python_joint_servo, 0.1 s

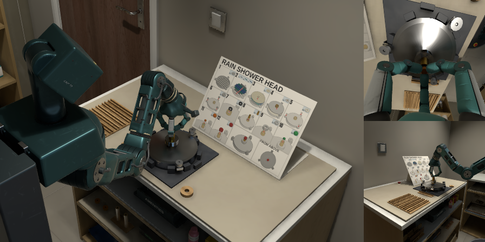R joints -25 45 92 -28 -105 -151, 573 172 121, 0 0 -100, -94 34 0, 11, tips 0 -14 136, 12 7 136, -12 7 136. Torso joints 561. Base. Camera -362 -732 1171, 58 54 -61, 69 -72 3
arm.servo_j([-0.429, 0.794, 1.611, -0.482, -1.836, -2.629])
arm.gripper.move(0.011)
arm.move_thumb(0.000, -0.014, 0.136)
arm.move_index(0.012, 0.007, 0.136)
arm.move_middle(-0.012, 0.007, 0.136)
torso.move(0.561)
base.move(0.000, 0.000, 0.000)

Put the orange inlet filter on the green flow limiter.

arm.servo_j([-0.429, 0.791, 1.610, -0.482, -1.832, -2.627])
arm.gripper.move(0.000)
arm.move_thumb(0.000, -0.012, 0.135)
arm.move_index(0.009, 0.005, 0.134)
arm.move_middle(-0.009, 0.005, 0.134)
